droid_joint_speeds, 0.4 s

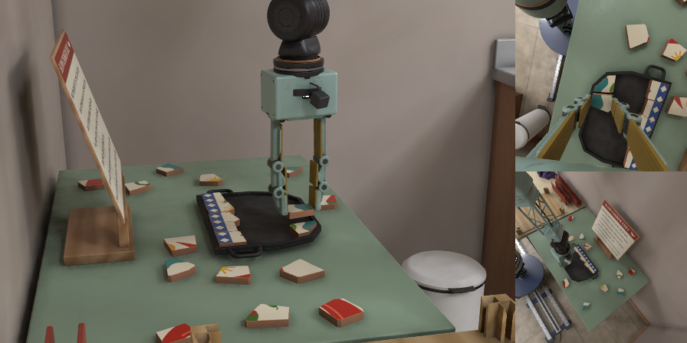R joints -7 31 133 -1 16 40, 569 67 64, 0 0 -100, 53 85 0, 53. Torso joints 83. Base. Camera -219 1145 539, 61 -74 -30, -77 -63 -1

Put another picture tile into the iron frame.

[-0.01, 0.00, 0.01, -0.01, -0.03, 0.03, 0.72, 0.000, 0.000, 0.000, 0.000]
